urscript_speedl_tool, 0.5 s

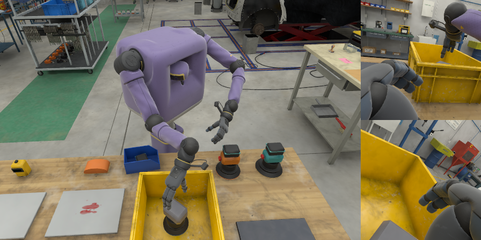R -26 763 509, -2 98 -20, -64 -17 -75, 83, tips 17 -11 104, 26 92 107, 7 92 107. L 147 765 871, -74 62 -27, -22 15 96, 83, tips 17 11 104, 26 -92 107, 7 -92 107. Camera 1828, -1 61 79, 100 1 0

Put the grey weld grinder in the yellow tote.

speedl(in_tool([0.010, 0.005, -0.080, 0.00, 0.00, 0.00]), a=5) # right
rq_move(0) # right
set_thumb([0.000, 0.000, 0.000]) # right
set_index([0.000, 0.000, 0.000]) # right
set_middle([0.000, 0.000, 0.000]) # right
speedl(in_tool([0.000, 0.000, 0.000, 0.00, 0.00, 0.00]), a=5) # left
rq_move(0) # left
set_thumb([0.000, 0.000, 0.000]) # left
set_index([0.000, 0.000, 0.000]) # left
set_middle([0.000, 0.000, 0.000]) # left
